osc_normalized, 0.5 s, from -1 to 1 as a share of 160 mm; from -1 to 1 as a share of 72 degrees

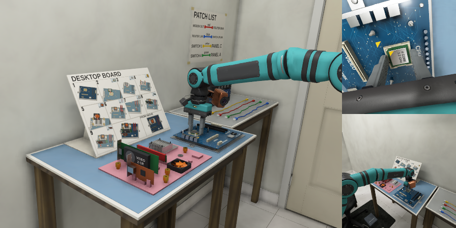R 885 -160 832, 0 0 -100, 100 -3 0, 42. Base. Camera 331 849 1225, 54 -79 -28, -82 -57 6

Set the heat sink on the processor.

[0.021, 0.222, 0.261, 0.000, 0.000, 0.000, 0.23, 0.000, 0.000, 0.000]
